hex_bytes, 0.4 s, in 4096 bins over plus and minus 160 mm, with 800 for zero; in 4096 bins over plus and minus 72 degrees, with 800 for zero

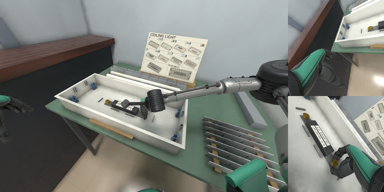R 25 412 329, 0 100 -1, -12 1 99, 33, tips 14 23 124, 24 71 125, 6 71 125, -10 40 62, -21 39 56. L -393 293 180, 0 100 0, 32 0 -95, 96, tips 15 12 123, 21 -106 124, 4 -106 125, -13 -107 122, -28 -104 102. Base. Head -19 31. Camera 435, 4 65 76, 100 -6 0

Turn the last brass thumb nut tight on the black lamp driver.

8048058058027FF424A8F8008008008008008008008008008017FF80D7FC7FC812800800800800800800000800800800800800800800800800800800800800800800800800800800800
